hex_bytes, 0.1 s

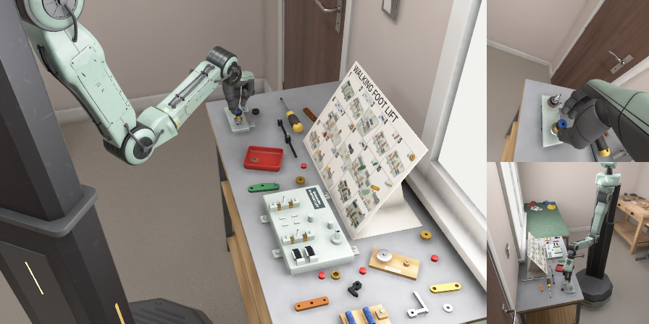R -62 877 1319, 1 100 3, 36 -3 93, 29, tips 19 32 148, 31 80 150, 8 80 149, -13 48 78. Base. Camera 965, -3 65 76, 100 5 0

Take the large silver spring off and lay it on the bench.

83B86C7A2800800800C7D800800800800800800800800800800800800800800800
